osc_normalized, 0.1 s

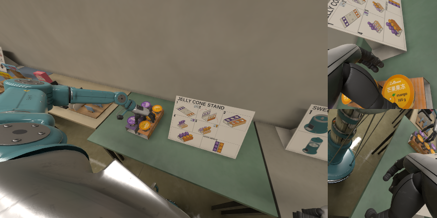R 320 -323 233, 2 -14 -99, -12 98 -14, 42, tips 15 8 118, 15 86 118, 6 44 74. L 405 374 130, 0 0 -100, -67 74 0, 87, tips 15 4 124, 21 -98 126, 4 -98 125. Base. Head 33 45. Camera 109 44 676, 59 38 -71, 54 -84 0

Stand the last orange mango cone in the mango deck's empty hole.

[0.000, 0.000, 0.000, 0.000, 0.000, 0.000, 0.13, 0.000, 0.000, 0.000, 0.000, 0.000, 0.000, 0.000, 0.000, 0.000, -0.005, -0.066, 0.119, 0.000, 0.000, 0.000, -0.82, 0.000, 0.000, 0.000, 0.000, 0.000, 0.000, 0.000, 0.000, 0.000, 0.000, 0.000, 0.000, 0.000, 0.000]
